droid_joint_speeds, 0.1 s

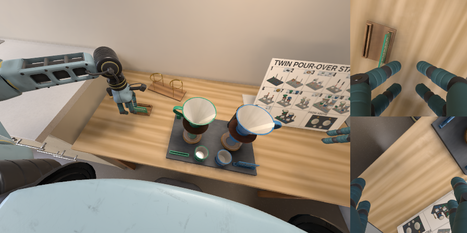R joints 94 107 -73 124 101 -107 -32, 301 -440 1021, 0 0 -100, 63 78 0, 112, tips 19 -66 131, 19 66 132, -19 66 132, -19 -66 131. L joints 106 71 -111 123 -88 83 -110, 395 271 905, -1 0 -100, -94 -33 1, 20, tips 18 18 131, 19 -18 131, -19 -18 131, -19 18 131. Torso joints 654. Base. Head 12 57. Camera 120 14 1341, 53 11 -84, 20 -98 0

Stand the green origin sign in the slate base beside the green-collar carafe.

[0.00, 0.01, 0.00, 0.01, 0.00, 0.00, 0.00, 0.00, 0.000, 0.000, 0.000, 0.000, 0.000, 0.000, 0.000, 0.000, 0.000, 0.000, 0.000, 0.000, -0.17, -0.32, 0.04, -0.51, 0.03, -0.09, -0.81, 0.82, 0.000, 0.000, 0.000, 0.000, 0.000, 0.000, 0.000, 0.000, 0.000, 0.000, 0.000, 0.000, 0.000, 0.000, 0.000, 0.00, 0.00, 0.00]
